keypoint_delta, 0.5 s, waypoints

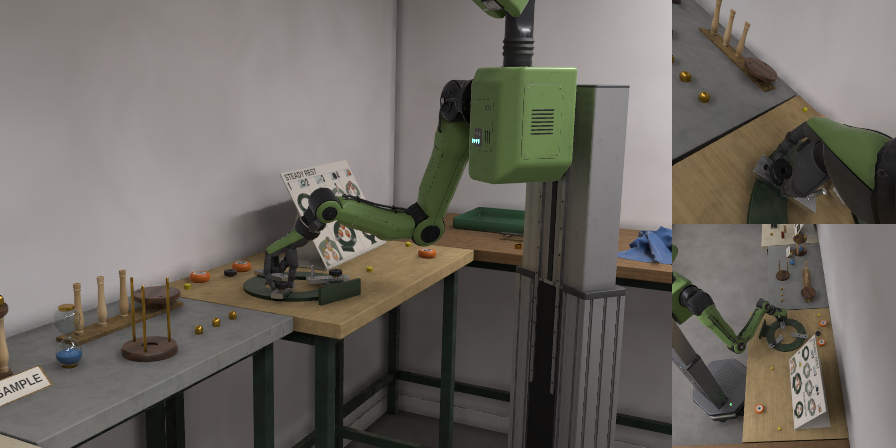R -130 498 1875, 0 100 0, -97 0 24, 9, tips 1 30 125, 28 64 125, 6 45 69, -10 42 61. Base. Camera 537, 0 18 98, 100 -1 0

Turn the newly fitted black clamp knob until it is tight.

R500500500493499502509499498t517512496i490489495m500500500r500500500 B500500500
